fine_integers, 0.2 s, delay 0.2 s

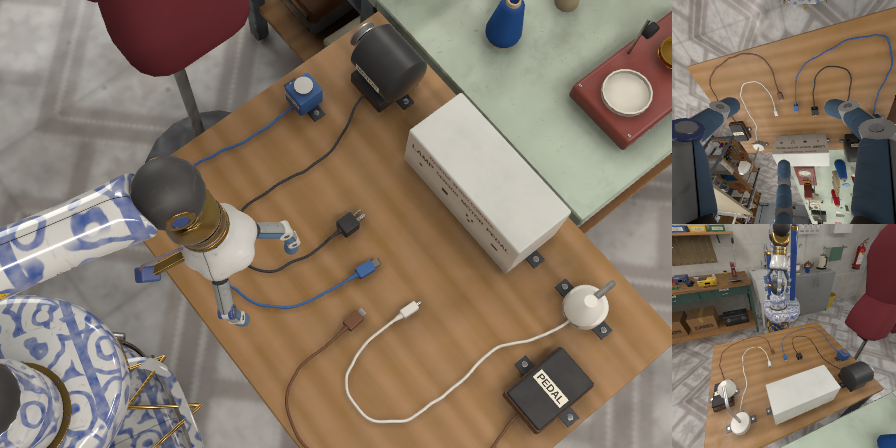R 457 -26 323, 19 -12 -97, 50 86 -1, 105, tips 0 -63 147, 51 30 147, -51 30 147. Base. Camera 423 -347 1397, 14 29 -95, 90 -43 0
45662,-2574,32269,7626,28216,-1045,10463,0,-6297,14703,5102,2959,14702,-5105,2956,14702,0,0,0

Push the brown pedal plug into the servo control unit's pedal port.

48468,-5440,29072,11186,25307,-914,7561,0,-5103,14703,3572,2050,14702,-3579,2056,14702,-2,-14,-1
